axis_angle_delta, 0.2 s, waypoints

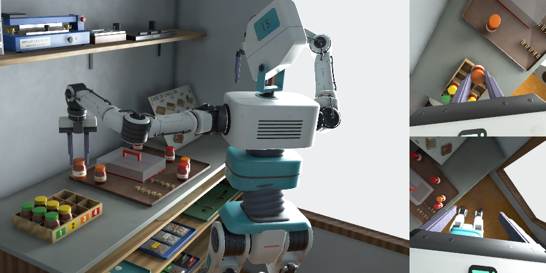R 436 -63 1278, 0 0 -100, 0 -100 0, 128. L 129 689 1029, 0 -1 -100, 6 -100 1, 40. Base. Camera -1414 636 1679, 91 -25 -33, -23 -97 8

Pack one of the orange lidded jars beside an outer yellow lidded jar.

right position: 0.0 0.0 0.0
left position: -2.6 4.5 0.0; rotation: 0.96 0.27 0.01 0.7; gripper: 0.0
base: 0.0 0.0 0.0
